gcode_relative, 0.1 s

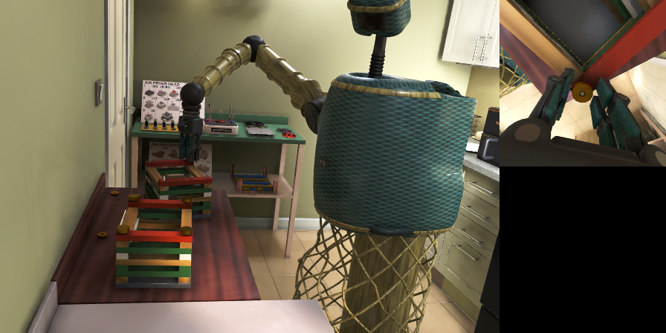R 533 -407 165, 0 0 -100, 49 -87 0, 37. Base. Camera 990 1166 626, -40 -87 -29, -92 39 9

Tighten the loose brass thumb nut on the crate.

G91 G1 X0.3 Y-0.1 Z-0.5 A0.0 B0.0 C11.4 S36.7
